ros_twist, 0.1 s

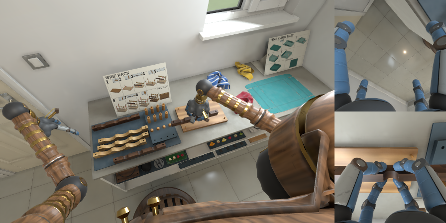R 540 -351 100, 0 1 -100, 73 68 0, 30, tips 0 -25 178, 25 -1 177, -1 24 177, -25 1 177. L 638 479 125, 0 0 -100, 0 -100 0, 195, tips 0 110 179, 110 0 179, 0 -110 179, -110 0 179. Base. Head -18 56. Camera 104 -22 941, 53 -17 -83, -30 -95 0

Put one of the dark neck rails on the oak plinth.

right_twist: {linear: {x: -0.041, y: -0.207, z: -0.028}, angular: {x: 0.00, y: 0.00, z: 0.00}}
right_gripper: {position: 0.015}
right_thumb: {thumb_x: 0.000, thumb_y: 0.000, thumb_z: 0.000}
right_index: {index_x: 0.000, index_y: 0.000, index_z: 0.000}
right_middle: {middle_x: 0.000, middle_y: 0.000, middle_z: 0.000}
right_ring: {ring_x: 0.000, ring_y: 0.000, ring_z: 0.000}
left_twist: {linear: {x: 0.000, y: 0.000, z: 0.000}, angular: {x: 0.00, y: 0.00, z: 0.00}}
left_gripper: {position: 0.195}
left_thumb: {thumb_x: 0.000, thumb_y: 0.000, thumb_z: 0.000}
left_index: {index_x: 0.000, index_y: 0.000, index_z: 0.000}
left_middle: {middle_x: 0.000, middle_y: 0.000, middle_z: 0.000}
left_ring: {ring_x: 0.000, ring_y: 0.000, ring_z: 0.000}
cmd_vel: {linear: {x: 0.000, y: 0.000}, angular: {z: 0.00}}
head: {pan: 0.00, tilt: 0.00}
